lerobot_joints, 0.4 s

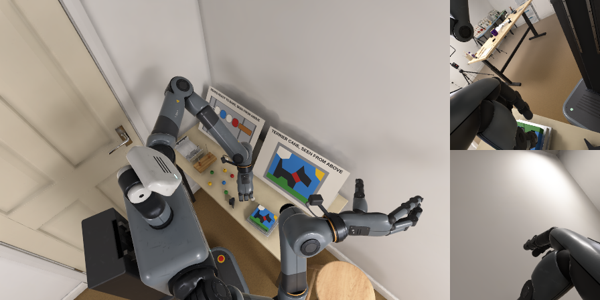R joints 33 24 -10 137 -14 -83 105, 559 -206 674, 89 44 -13, 46 -86 23, 96, tips 17 -13 122, 29 106 123, 6 107 125, -18 107 121. L joints 82 80 -110 131 121 -35 -75, 349 155 179, -1 -1 -100, 35 94 -2, 9, tips 17 -28 123, 25 -63 125, 6 -44 74, -13 -40 67. Torso joints 761. Base. Camera 157 -317 1249, 17 56 -81, 91 -40 -9
{"right_j1.pos": 32.8, "right_j2.pos": 24.1, "right_j3.pos": -10.0, "right_j4.pos": 137.4, "right_j5.pos": -14.2, "right_j6.pos": -83.0, "right_j7.pos": 105.2, "right_grip.pos": 100, "right_thumb_x.pos": 16.8, "right_thumb_y.pos": -12.7, "right_thumb_z.pos": 121.9, "right_index_x.pos": 29.1, "right_index_y.pos": 106.0, "right_index_z.pos": 123.5, "right_middle_x.pos": 5.6, "right_middle_y.pos": 107.0, "right_middle_z.pos": 124.6, "right_ring_x.pos": -18.0, "right_ring_y.pos": 106.8, "right_ring_z.pos": 121.1, "left_j1.pos": 82.4, "left_j2.pos": 80.2, "left_j3.pos": -110.0, "left_j4.pos": 130.9, "left_j5.pos": 121.0, "left_j6.pos": -35.1, "left_j7.pos": -74.9, "left_grip.pos": 9, "left_thumb_x.pos": 16.7, "left_thumb_y.pos": -28.4, "left_thumb_z.pos": 123.4, "left_index_x.pos": 25.0, "left_index_y.pos": -63.5, "left_index_z.pos": 125.1, "left_middle_x.pos": 5.6, "left_middle_y.pos": -43.6, "left_middle_z.pos": 74.4, "left_ring_x.pos": -13.1, "left_ring_y.pos": -40.2, "left_ring_z.pos": 66.8, "t1.pos": 760.9, "forward.pos": 0.0, "left.pos": 0.0, "turn_left.pos": 0.0}

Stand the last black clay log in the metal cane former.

{"right_j1.pos": 32.9, "right_j2.pos": 24.1, "right_j3.pos": -10.0, "right_j4.pos": 137.4, "right_j5.pos": -14.2, "right_j6.pos": -83.0, "right_j7.pos": 105.2, "right_grip.pos": 100, "right_thumb_x.pos": 16.8, "right_thumb_y.pos": -12.7, "right_thumb_z.pos": 121.9, "right_index_x.pos": 29.1, "right_index_y.pos": 105.9, "right_index_z.pos": 123.5, "right_middle_x.pos": 5.6, "right_middle_y.pos": 107.0, "right_middle_z.pos": 124.6, "right_ring_x.pos": -18.0, "right_ring_y.pos": 106.8, "right_ring_z.pos": 121.1, "left_j1.pos": 81.3, "left_j2.pos": 73.2, "left_j3.pos": -106.6, "left_j4.pos": 124.9, "left_j5.pos": 123.2, "left_j6.pos": -57.0, "left_j7.pos": -102.0, "left_grip.pos": 9, "left_thumb_x.pos": 16.8, "left_thumb_y.pos": -28.4, "left_thumb_z.pos": 123.4, "left_index_x.pos": 25.1, "left_index_y.pos": -63.4, "left_index_z.pos": 125.1, "left_middle_x.pos": 5.6, "left_middle_y.pos": -44.3, "left_middle_z.pos": 73.9, "left_ring_x.pos": -13.2, "left_ring_y.pos": -40.2, "left_ring_z.pos": 67.0, "t1.pos": 760.6, "forward.pos": 0.0, "left.pos": 0.1, "turn_left.pos": 0.0}
